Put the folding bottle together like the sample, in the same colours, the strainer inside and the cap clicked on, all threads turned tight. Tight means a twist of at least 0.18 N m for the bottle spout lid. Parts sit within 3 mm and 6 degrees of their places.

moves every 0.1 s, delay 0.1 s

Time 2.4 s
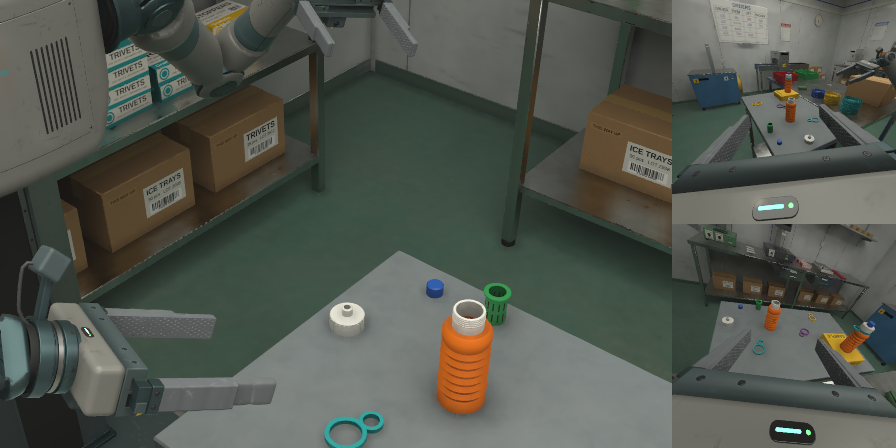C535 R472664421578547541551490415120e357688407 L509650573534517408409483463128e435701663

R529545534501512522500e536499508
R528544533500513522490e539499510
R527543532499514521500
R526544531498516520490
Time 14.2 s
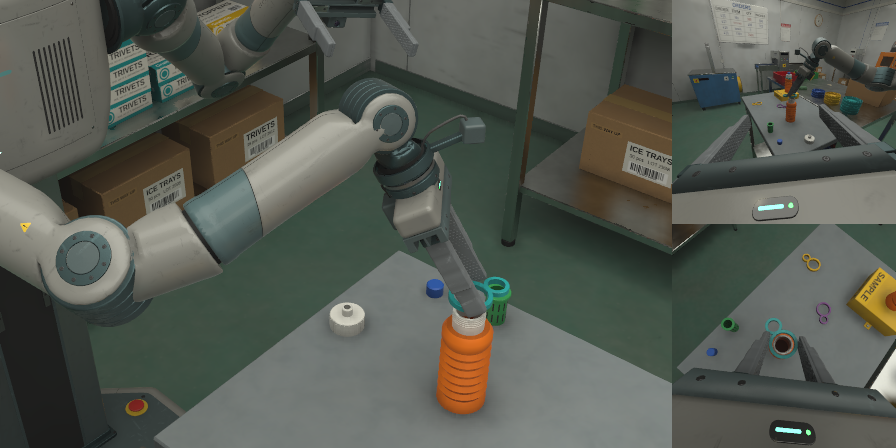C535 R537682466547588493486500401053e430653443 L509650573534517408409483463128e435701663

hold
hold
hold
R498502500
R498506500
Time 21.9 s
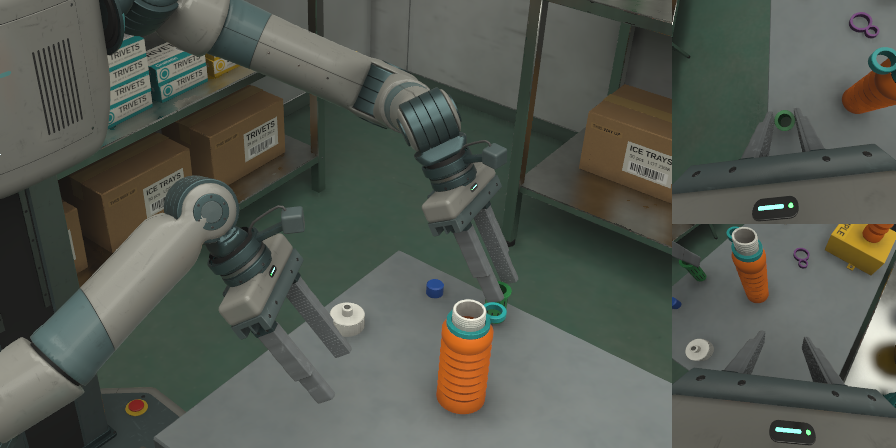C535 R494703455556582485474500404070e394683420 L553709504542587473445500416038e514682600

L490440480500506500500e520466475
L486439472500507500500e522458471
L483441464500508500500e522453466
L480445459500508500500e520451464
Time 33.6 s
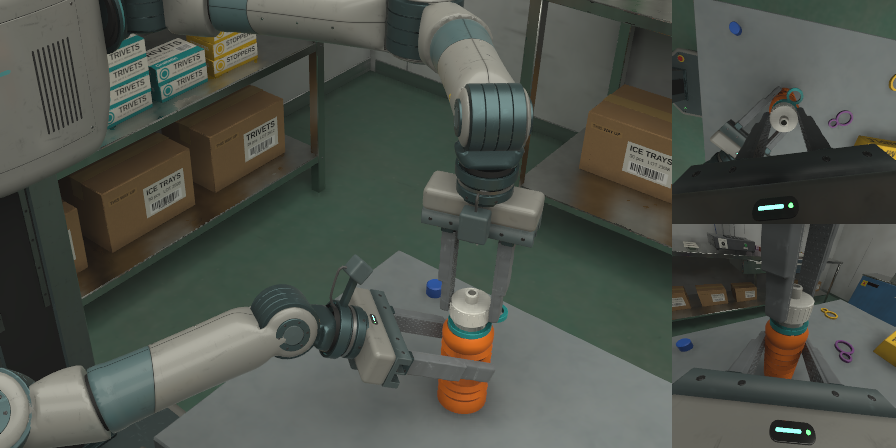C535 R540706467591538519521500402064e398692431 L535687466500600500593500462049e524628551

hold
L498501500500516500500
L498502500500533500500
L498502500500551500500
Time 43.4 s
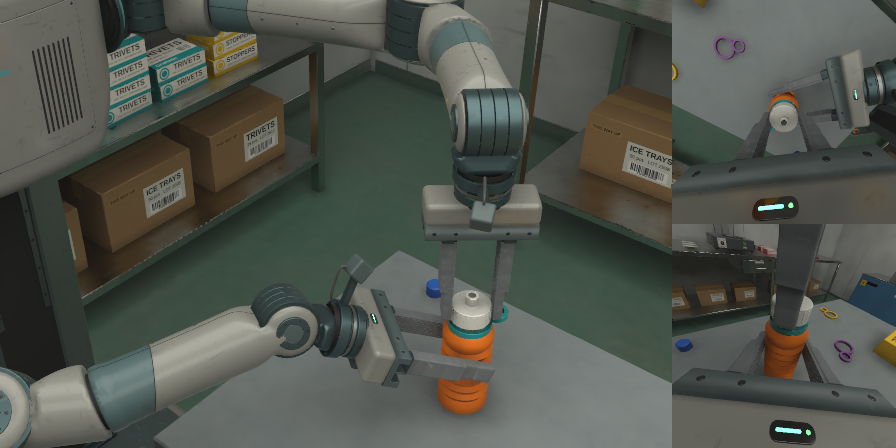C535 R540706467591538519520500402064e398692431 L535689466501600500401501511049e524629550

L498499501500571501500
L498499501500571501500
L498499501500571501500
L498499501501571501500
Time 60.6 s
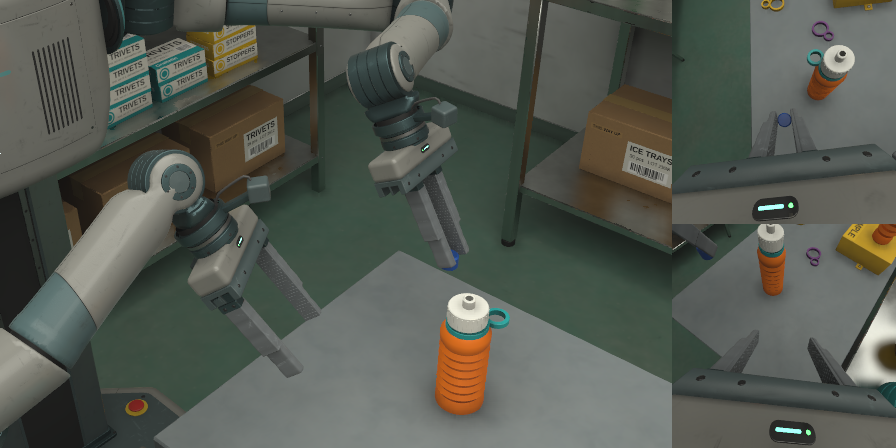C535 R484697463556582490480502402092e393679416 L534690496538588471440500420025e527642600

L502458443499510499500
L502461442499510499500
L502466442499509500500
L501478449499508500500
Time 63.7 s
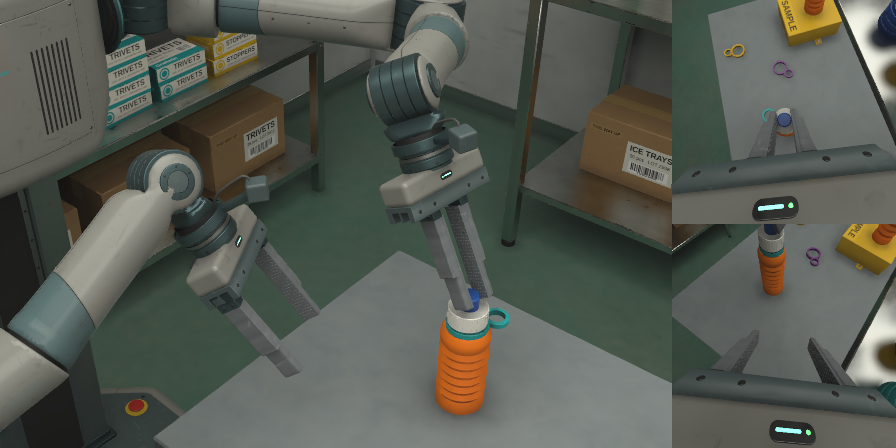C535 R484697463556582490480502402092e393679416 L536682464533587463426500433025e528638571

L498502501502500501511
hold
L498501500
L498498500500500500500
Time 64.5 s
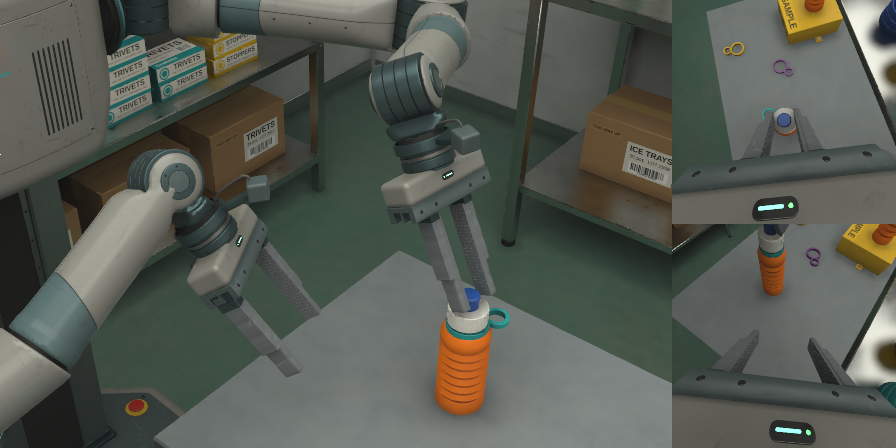C535 R484697463556582490480502402092e393679416 L536681464532588464426500433036e528637571

L500487499
L499491499
hold
hold
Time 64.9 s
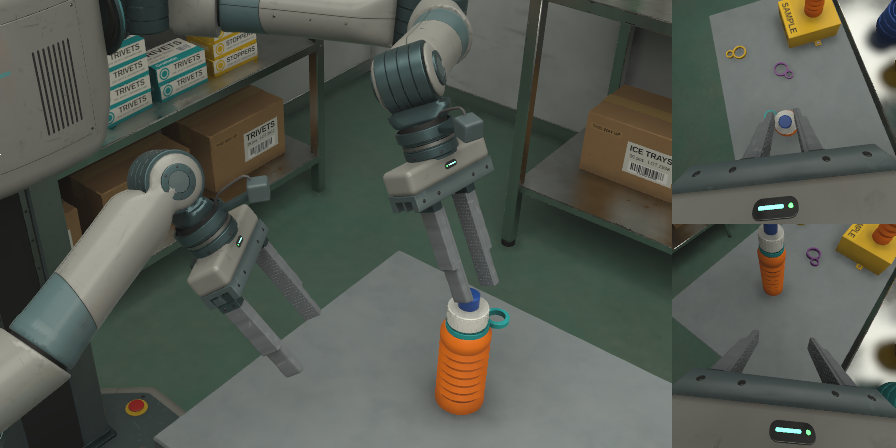C535 R484697463556582490480502402092e393679416 L536678464532588464426500433036e528636570

L499499500500500500471
hold
hold
hold
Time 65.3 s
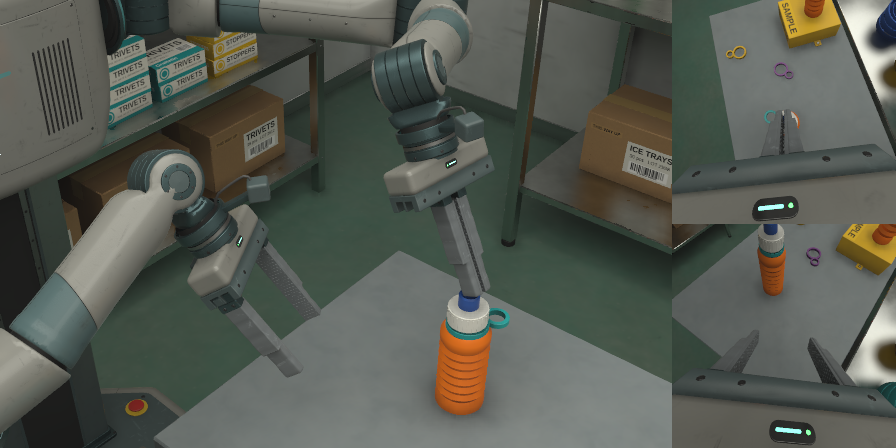C535 R484697463556582490480502402092e393679416 L536678464532588464426500433004e528636570

L498501500
L498506500
L498510500
L498513501
L499515501
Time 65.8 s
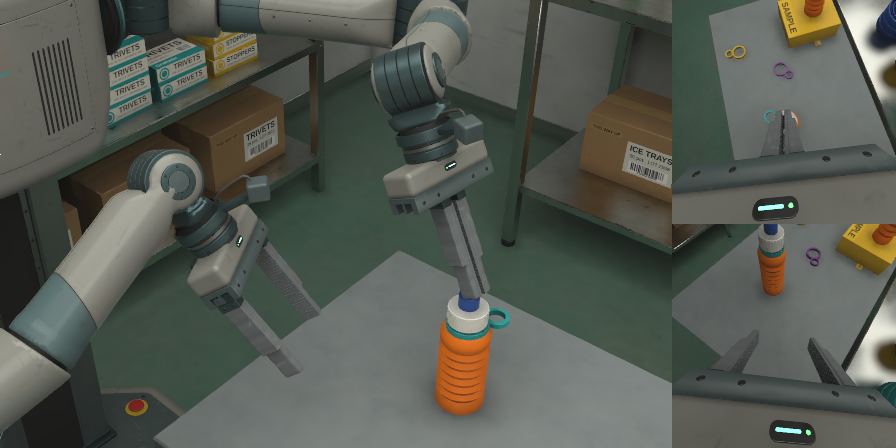C535 R484697463556582490480502402092e393679416 L536679464532588464426500433004e528636570

hold
hold
hold
L499510500e500499499
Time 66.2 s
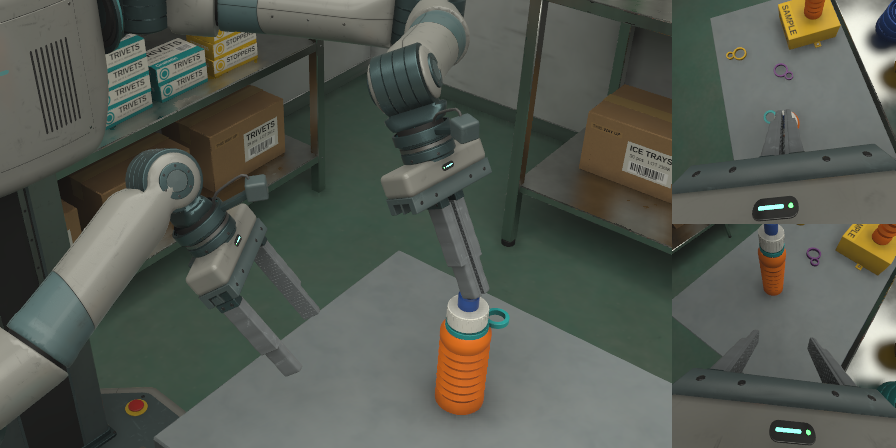C535 R484697463556582490480502402092e393679416 L536679464533587463426500433004e528637571

L499505501e500496498
L499500501e500496498
L499496501501500501538
L499496500
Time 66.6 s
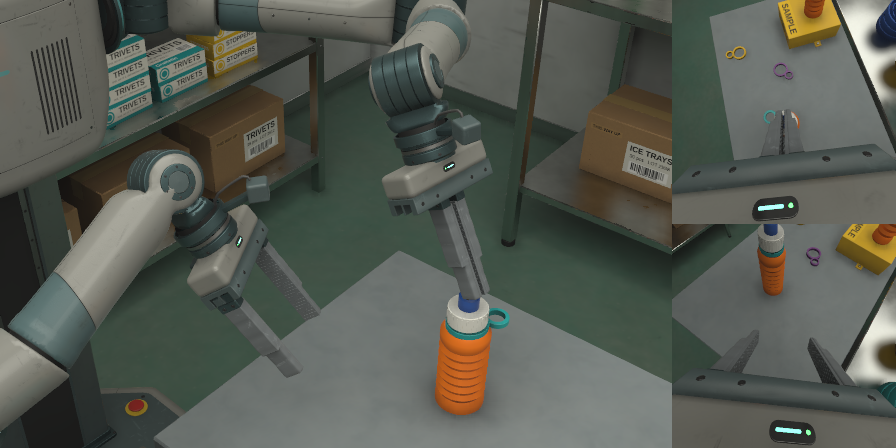C535 R484697463556582490480502402092e393679416 L536679464532587464426500433004e528636571

L499496500
hold
L498498501
L498502501
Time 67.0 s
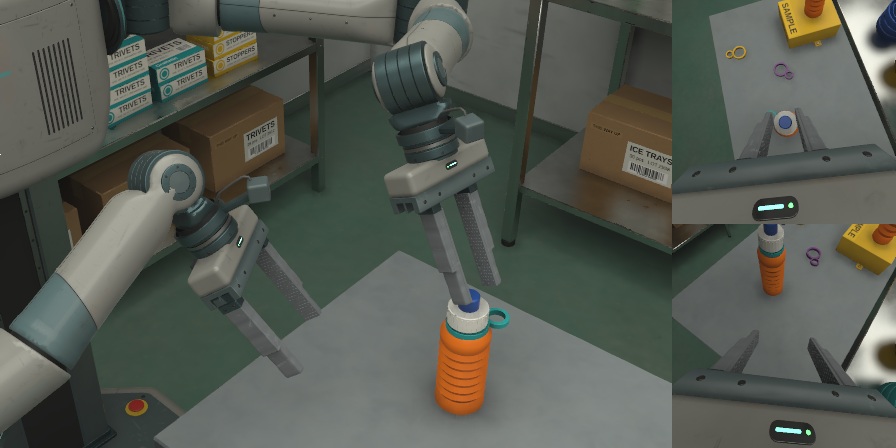C535 R484697463556582490480502402092e393679416 L536678464532588464426500433042e528635570

L498506501
L498508501
L498509501
L498506501
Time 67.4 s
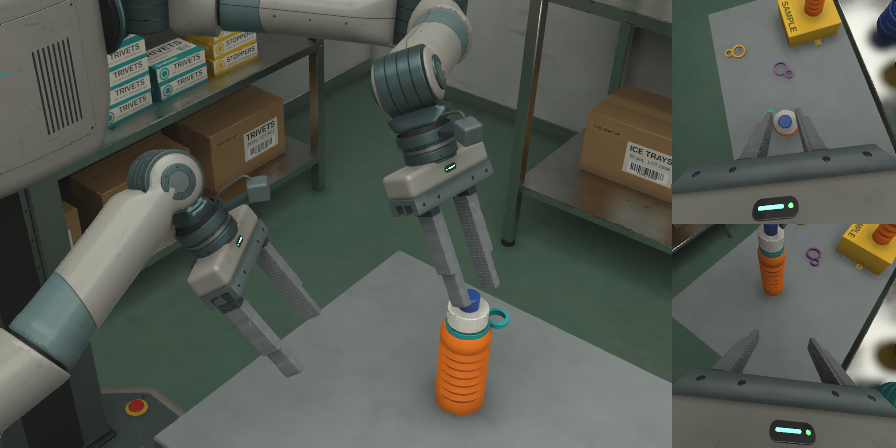C535 R484697463556582490480502402092e393679416 L536680464532588464426500433042e528636571

L498504501
hold
hold
hold
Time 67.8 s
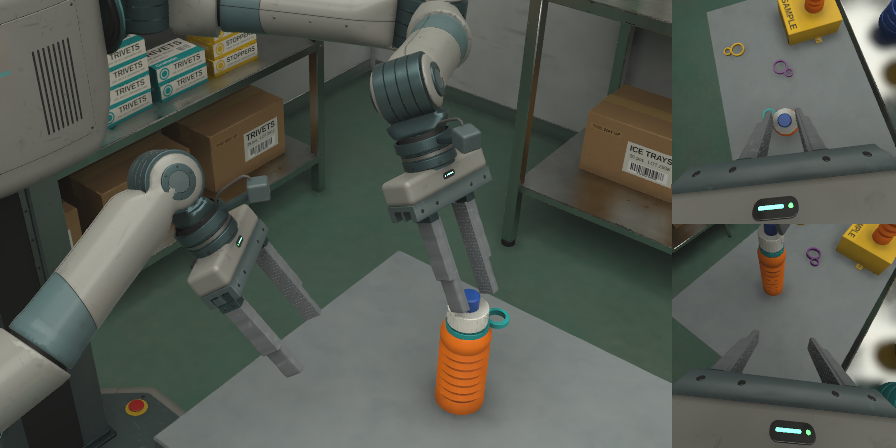C535 R484697463556582490480502402092e393679416 L536682464532588464426500433042e528637571

L499499500500500500460
L499499500500500500460
L499499500500500500460
hold
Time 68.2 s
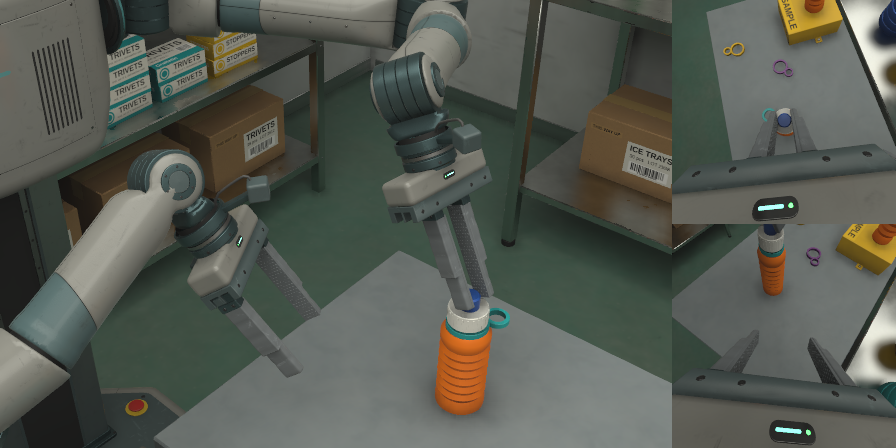C535 R484697463556582490480502402092e393679416 L536682464532588464426500433025e528637571

hold
hold
L498497500
L498495500
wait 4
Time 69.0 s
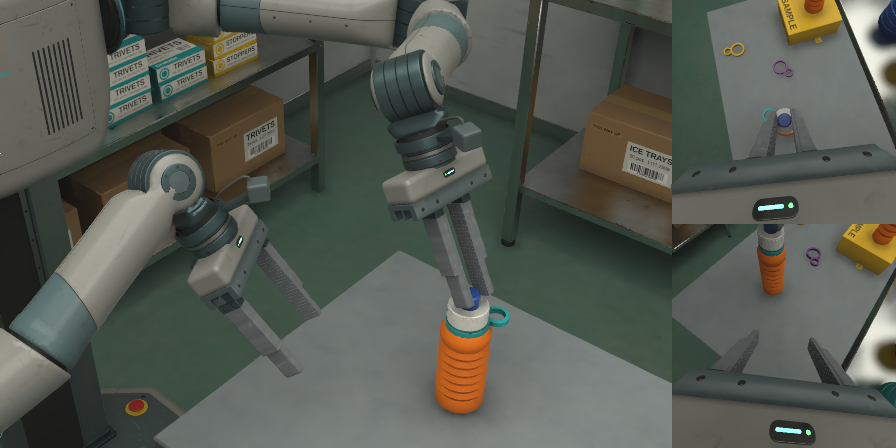C535 R484697463556582490480502402092e393679416 L536681464532588464426500433025e528637571

L499499500
L499500500500500500521
L499501501
hold
hold
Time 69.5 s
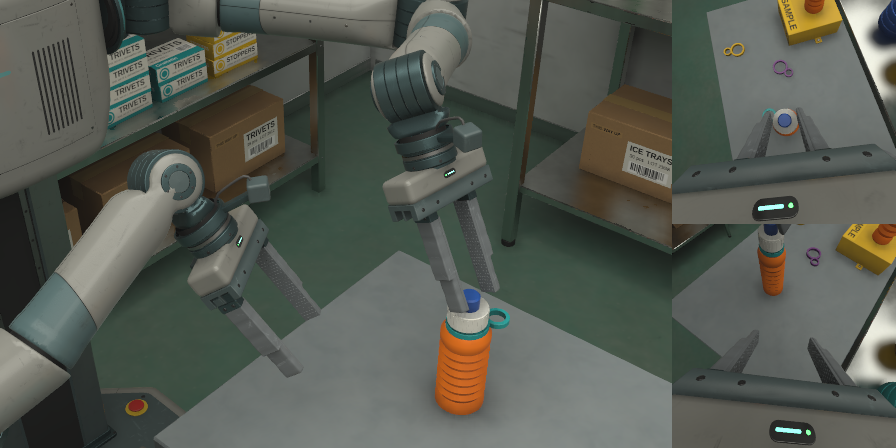C535 R484697463556582490480502402092e393679416 L536681464532588464426499433046e528637571

L498498501
L496493502
L493487505
L488476512
L481467520500500499513
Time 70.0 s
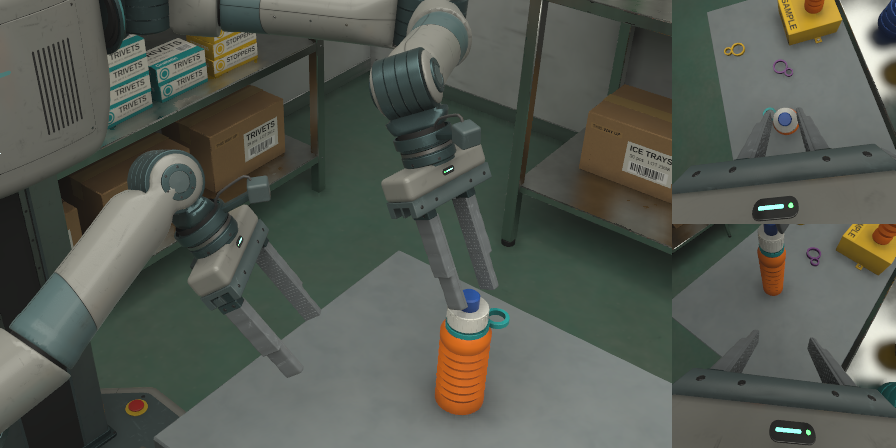C535 R484697463556582490480502402092e393679416 L535680465532588464426499433046e528636571

L473463529
L467465534500500500511
L465469537
L466473536
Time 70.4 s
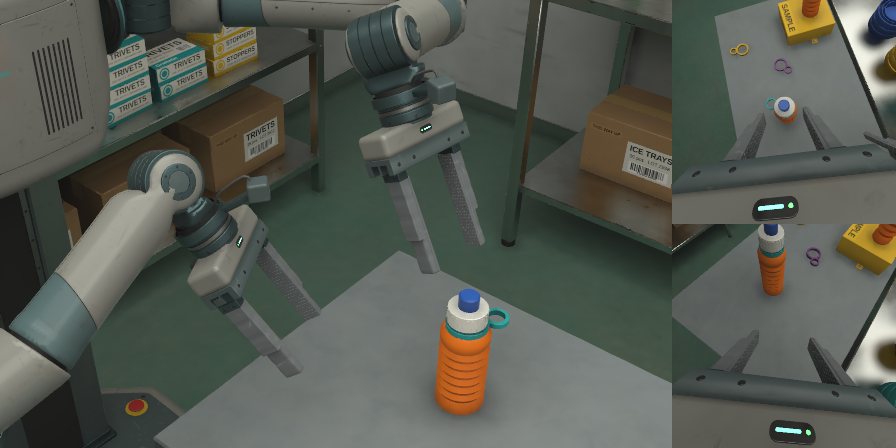C535 R484697463556582490480502402092e393679416 L527668474532587464426500433070e529630578

L472478530
L480485521e500489510
L488491511
hold
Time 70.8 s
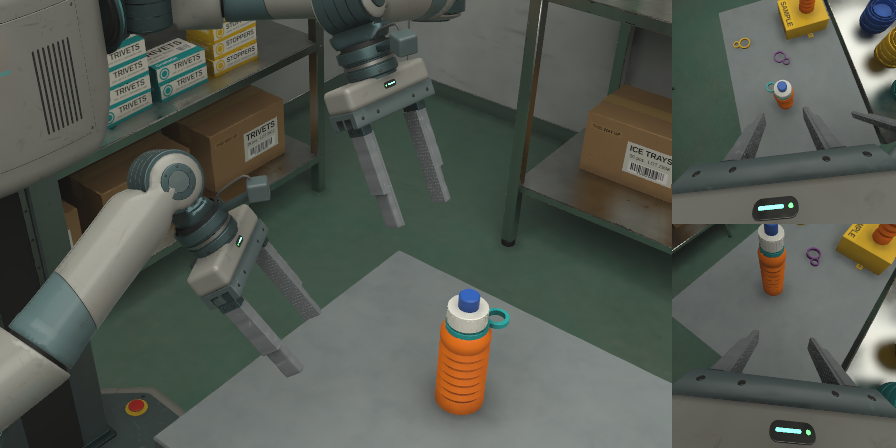C535 R484697463556582490480502402092e392679416 L519661484532587463426499433070e529626583

L497498501501500500500
hold
hold
L498499500
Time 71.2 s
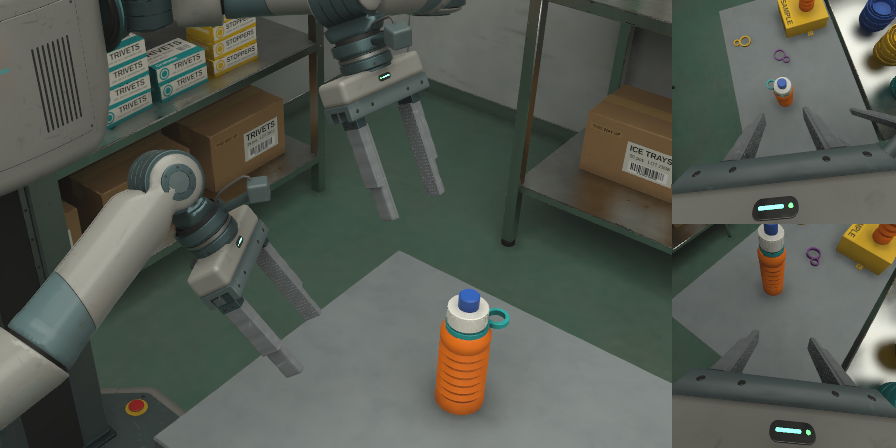C535 R484697463556582490480502402092e392679416 L518661484532588464426500433070e529626583

hold
hold
hold
L498499500
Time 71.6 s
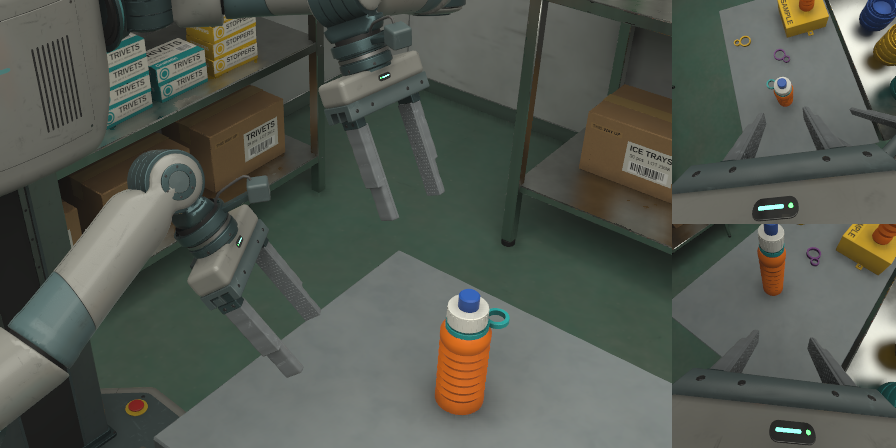C535 R484697463556582490480502402092e392679416 L518661484532588464426500433070e529626583

hold
hold
L498499500
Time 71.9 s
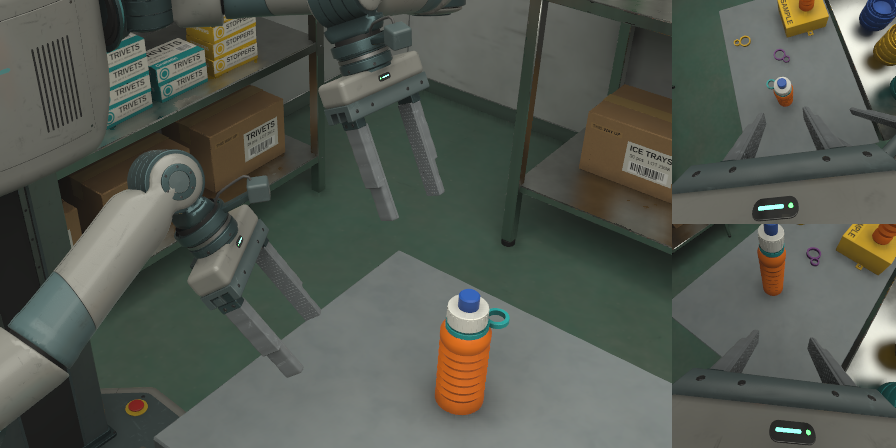C535 R484697463556582490480502402092e392679416 L518661484532588464426500433070e529626583

hold
hold
L498499500
done
